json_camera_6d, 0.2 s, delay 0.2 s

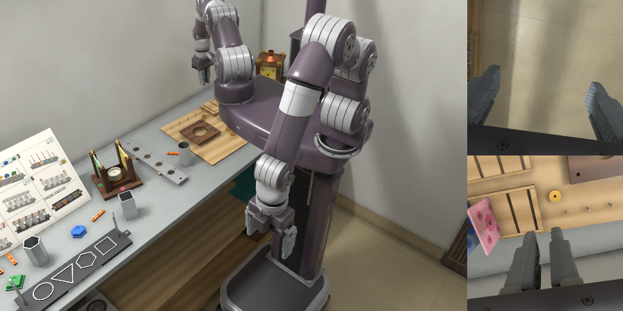R -129 -333 1797, 1 76 64, -71 46 -54, 16. L 84 201 958, 1 76 65, 75 42 -51, 94. Base. Camera 1108, -1 -76 -65
{"right": {"position": [-0.129, -0.333, 1.797], "rotation": [0.706, 0.451, -0.546, -0.708, 0.460, -0.535], "gripper": 0.016}, "left": {"position": [0.084, 0.201, 0.958], "rotation": [0.661, -0.494, 0.565, 0.751, 0.422, -0.509], "gripper": 0.094}, "base": [0.000, 0.000, 0.000]}

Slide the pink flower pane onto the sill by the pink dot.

{"right": {"position": [-0.127, -0.334, 1.799], "rotation": [0.706, 0.451, -0.546, -0.709, 0.458, -0.537], "gripper": 0.016}, "left": {"position": [0.086, 0.199, 0.959], "rotation": [0.661, -0.492, 0.567, 0.751, 0.422, -0.509], "gripper": 0.094}, "base": [-0.064, 0.003, 0.000]}
